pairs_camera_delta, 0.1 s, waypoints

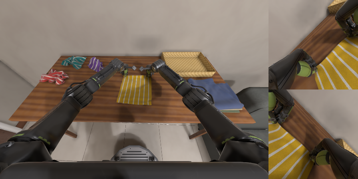R 117 -118 818, 0 57 82, -17 -81 56, 0, tips 14 43 124, 21 49 125, 3 50 127, -13 47 122, -28 49 109. L -70 -126 817, 0 56 83, -18 81 -55, 0, tips 15 -37 125, 20 -52 126, 4 -50 126, -13 -47 122, -28 -49 109. Base. Head 0 52. Camera 1353, 0 -61 -79

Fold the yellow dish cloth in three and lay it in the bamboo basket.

R: position x=+0 y=+0 z=-1 rotation rx=+0.3 ry=-0.2 rz=-0.2 thumb thumb_x=+2 thumb_y=-7 thumb_z=+0 index index_x=+0 index_y=+5 index_z=-1 middle middle_x=+1 middle_y=+10 middle_z=-1 ring ring_x=+0 ring_y=+12 ring_z=+0 little little_x=+1 little_y=+10 little_z=+0 | L: position x=-1 y=+0 z=+0 rotation rx=+0.2 ry=+0.3 rz=+0.2 grip=+3 thumb thumb_x=+0 thumb_y=+2 thumb_z=-1 index index_x=+1 index_y=-7 index_z=+0 middle middle_x=+0 middle_y=-10 middle_z=+0 ring ring_x=+0 ring_y=-10 ring_z=+0 little little_x=+0 little_y=-13 little_z=+0 | base forward=+0 left=-1 turn_left=+0.0 | head pan=+0.1 tilt=-0.1
